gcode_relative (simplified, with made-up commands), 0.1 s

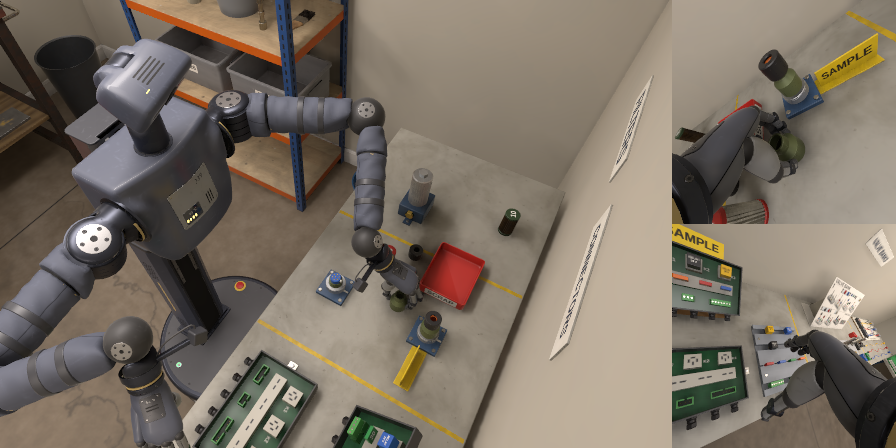R 402 -401 237, 0 0 -100, 77 -64 0, 96, tips 15 -12 123, 21 106 124, 4 106 125, -13 107 122, -28 104 102. L 605 139 27, 0 0 -100, -99 -15 0, 37, tips 15 -22 124, 24 -74 125, 6 -74 125, -10 -40 61, -21 -40 55. Base. Camera 738 -434 1141, -29 51 -81, 87 50 0

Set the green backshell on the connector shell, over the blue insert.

T2 G91 G1 X0.1 Y-0.1 Z3.5 A0.0 B0.0 C0.3 S22.7
T2 M100 (ring) 0.0 -0.4 -1.5
T2 M100 (little) -0.1 -0.5 -1.0
